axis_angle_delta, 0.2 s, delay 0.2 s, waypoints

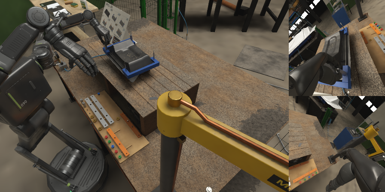R 429 71 639, 0 0 -100, 100 0 0, 96, tips 15 -12 123, 21 106 124, 4 106 125, -13 107 122, -28 104 102. L 152 663 369, 5 0 -100, -98 20 -5, 8, tips 16 -35 124, 24 -59 125, 7 -57 125, -10 -43 56, -22 -42 51. Base. Camera 885 -399 1090, -27 63 -73, 94 33 -5

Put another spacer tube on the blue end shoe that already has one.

right position: 0.0 0.0 0.0; rotation: 0.95 -0.31 -0.02 0.2
left position: 0.0 0.0 0.0; gripper: 0.5; thumb: 0.0 -0.1 0.0; index: 0.0 0.0 0.0; middle: 0.0 0.0 -0.1; ring: 0.0 0.0 -0.1; little: 0.1 0.1 0.1
base: 0.0 0.0 0.0
